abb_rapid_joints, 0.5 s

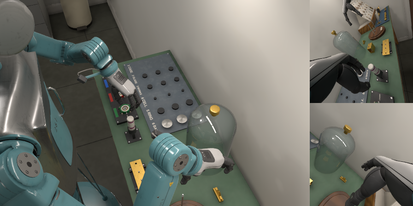R joints 36 32 -7 125 32 -109 25, 478 -284 218, 0 0 -100, 100 0 0, 96, tips 15 -12 123, 21 106 124, 4 106 125. L joints 31 32 -40 138 39 -90 16, 358 86 136, 0 0 -100, -67 74 0, 33, tips 15 -23 124, 23 -71 125, 6 -70 125. Torso joints 324. Base. Camera 261 -584 955, 18 61 -77, 94 -33 -4
T_ROB_R: MoveAbsJ [36.0,32.0,-7.2,125.3,32.3,-109.1,24.5], vmax, fine, tool0;
T_ROB_R: g_MoveTo 96.0;
T_ROB_R: Set_thumb [15.0,-12.0,123.1];
T_ROB_R: Set_index [21.2,105.6,124.3];
T_ROB_R: Set_middle [4.0,106.3,125.3];
T_ROB_L: MoveAbsJ [30.8,31.9,-39.5,138.1,39.1,-90.5,16.3], vmax, fine, tool0;
T_ROB_L: g_MoveTo 32.6;
T_ROB_L: Set_thumb [15.1,-22.9,124.0];
T_ROB_L: Set_index [23.5,-70.7,125.2];
T_ROB_L: Set_middle [6.4,-70.3,124.7];
Set_torso [323.9];
Set_base [0.0,0.0,0.0];

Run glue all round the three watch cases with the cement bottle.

T_ROB_L: MoveAbsJ [33.8,25.4,-45.0,135.1,35.4,-92.6,17.1], vmax, fine, tool0;
T_ROB_L: g_MoveTo 32.3;
T_ROB_L: Set_thumb [14.6,-22.8,124.0];
T_ROB_L: Set_index [23.5,-70.0,125.6];
T_ROB_L: Set_middle [6.4,-70.3,125.1];
